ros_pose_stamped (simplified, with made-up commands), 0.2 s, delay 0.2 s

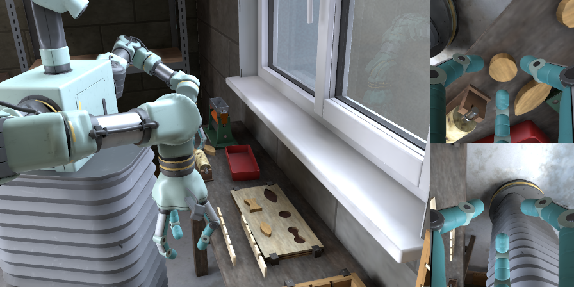R 404 -317 1001, 0 0 -100, -100 -7 0, 49, tips 0 -33 147, 28 16 147, -28 16 147. L 208 521 811, 0 0 -100, -14 99 0, 48, tips 0 32 147, 28 -16 146, -28 -16 147. Base. Camera 596 -927 1472, -18 90 -40, 98 18 -4
right_pose: {position: {x: 0.4042, y: -0.3167, z: 1.0011}, orientation: {x: 0.733, y: -0.680, z: -0.001, w: 0.001}}
right_gripper: {position: 0.0492}
right_thumb: {thumb_x: 0.0000, thumb_y: -0.0325, thumb_z: 0.1468}
right_index: {index_x: 0.0280, index_y: 0.0165, index_z: 0.1466}
right_middle: {middle_x: -0.0283, middle_y: 0.0164, middle_z: 0.1467}
left_pose: {position: {x: 0.2079, y: 0.5206, z: 0.8110}, orientation: {x: 0.073, y: -0.997, z: 0.000, w: 0.002}}
left_gripper: {position: 0.0483}
left_thumb: {thumb_x: 0.0000, thumb_y: 0.0318, thumb_z: 0.1468}
left_index: {index_x: 0.0280, index_y: -0.0162, index_z: 0.1464}
left_middle: {middle_x: -0.0281, middle_y: -0.0160, middle_z: 0.1466}
base: {forward: 0.0000, left: 0.0000, turn_left: 0.000}

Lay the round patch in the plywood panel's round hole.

right_pose: {position: {x: 0.4043, y: -0.3166, z: 1.0011}, orientation: {x: 0.733, y: -0.680, z: -0.002, w: 0.000}}
right_thumb: {thumb_x: 0.0000, thumb_y: -0.0320, thumb_z: 0.1468}
right_index: {index_x: 0.0281, index_y: 0.0164, index_z: 0.1465}
right_middle: {middle_x: -0.0282, middle_y: 0.0162, middle_z: 0.1467}
left_pose: {position: {x: 0.2076, y: 0.5209, z: 0.7991}, orientation: {x: 0.073, y: -0.997, z: 0.000, w: 0.001}}
left_gripper: {position: 0.0342}
left_thumb: {thumb_x: 0.0000, thumb_y: 0.0234, thumb_z: 0.1468}
left_index: {index_x: 0.0217, index_y: -0.0130, index_z: 0.1464}
left_middle: {middle_x: -0.0217, middle_y: -0.0126, middle_z: 0.1466}
base: {forward: -0.0001, left: 0.0001, turn_left: 0.000}
